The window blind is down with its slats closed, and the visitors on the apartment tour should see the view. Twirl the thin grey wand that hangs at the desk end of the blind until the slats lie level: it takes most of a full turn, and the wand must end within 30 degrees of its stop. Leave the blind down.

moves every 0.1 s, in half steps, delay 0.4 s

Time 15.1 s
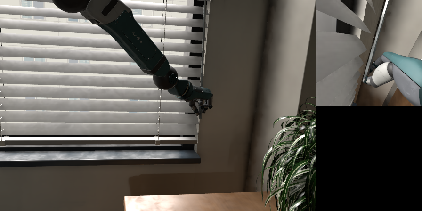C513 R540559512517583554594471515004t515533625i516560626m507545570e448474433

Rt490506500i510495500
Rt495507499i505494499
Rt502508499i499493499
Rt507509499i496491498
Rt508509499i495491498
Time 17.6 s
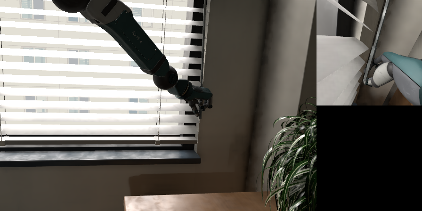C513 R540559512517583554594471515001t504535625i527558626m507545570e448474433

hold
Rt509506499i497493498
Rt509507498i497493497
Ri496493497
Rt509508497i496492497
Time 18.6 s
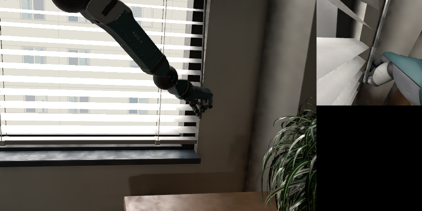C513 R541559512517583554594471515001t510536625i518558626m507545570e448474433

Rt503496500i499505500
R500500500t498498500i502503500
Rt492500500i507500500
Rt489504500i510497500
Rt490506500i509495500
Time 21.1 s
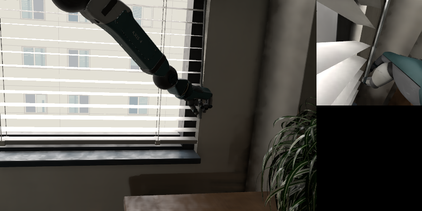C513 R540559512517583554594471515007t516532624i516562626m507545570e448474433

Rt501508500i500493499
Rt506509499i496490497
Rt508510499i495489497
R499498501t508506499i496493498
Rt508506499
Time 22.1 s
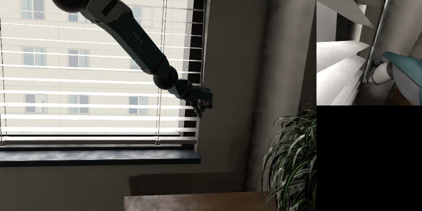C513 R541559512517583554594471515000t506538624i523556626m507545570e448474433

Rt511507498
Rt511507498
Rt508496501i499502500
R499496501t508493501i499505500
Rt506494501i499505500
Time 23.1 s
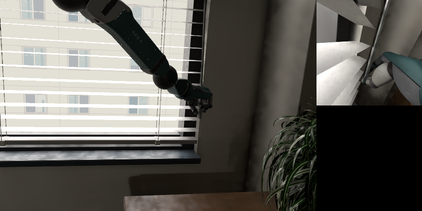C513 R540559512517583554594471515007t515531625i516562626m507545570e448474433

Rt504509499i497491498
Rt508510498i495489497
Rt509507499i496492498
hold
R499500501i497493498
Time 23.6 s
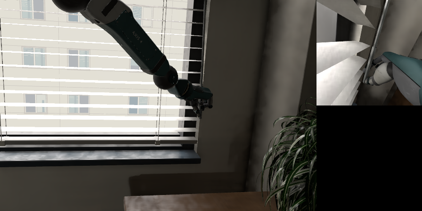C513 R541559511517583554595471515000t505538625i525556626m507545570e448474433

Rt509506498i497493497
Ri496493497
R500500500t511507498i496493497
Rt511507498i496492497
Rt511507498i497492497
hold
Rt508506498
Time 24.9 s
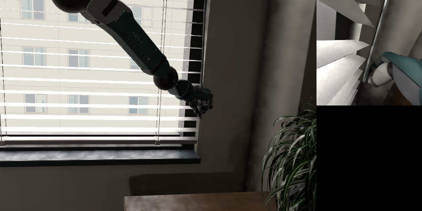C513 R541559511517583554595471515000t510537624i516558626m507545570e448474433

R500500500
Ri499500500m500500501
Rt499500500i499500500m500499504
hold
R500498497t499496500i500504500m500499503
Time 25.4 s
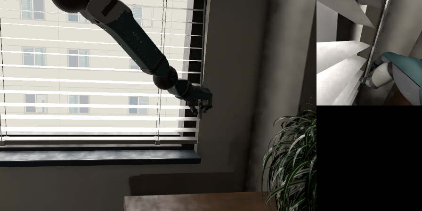C513 R540559512517582554594471515008t516531624i516563626m507545570e448475433

R500498492t500484500i500516500
R502498482500502500500t500473500i499527500
R504496469500504500500t500466499i499534499
R507494455500506500500t500472498i500527498
R508492439500508500500
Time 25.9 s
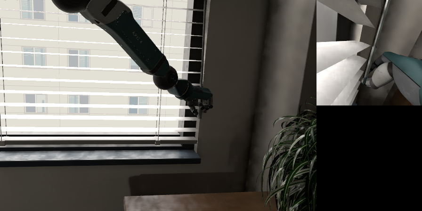C513 R541559511517583554594471515016t515525625i515569626m507544574e448473433

R510488427500510500500i501504499
R510484421500510500500
R510482421500512503500
R510486432500510503500
R508490451500508500500
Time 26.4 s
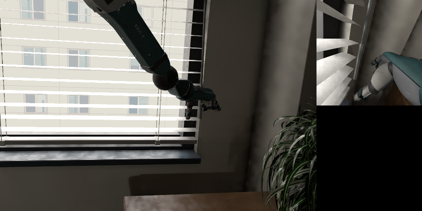C513 R542557500520582553595470510070t515489623i515604624m507544574e453462430

R506494472
hold
hold
hold
hold
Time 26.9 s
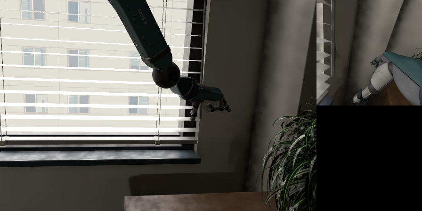C513 R545554482524582552596471501071t515488623i515605624m507544574e456452425

hold
hold
hold
hold
hold
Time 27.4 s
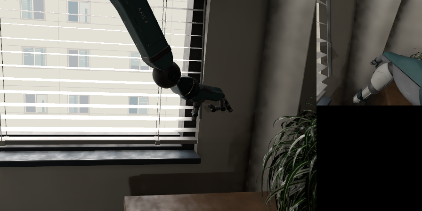C513 R545554482524582551596471501071t515488623i515605624m507544574e456452425

hold
hold
hold
hold
hold
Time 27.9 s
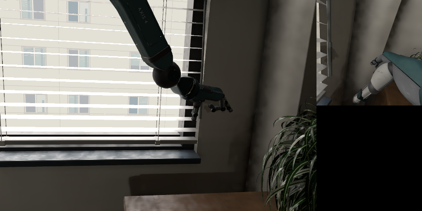C513 R545554482524582551596471501071t515488623i515605624m507544574e456452425

done
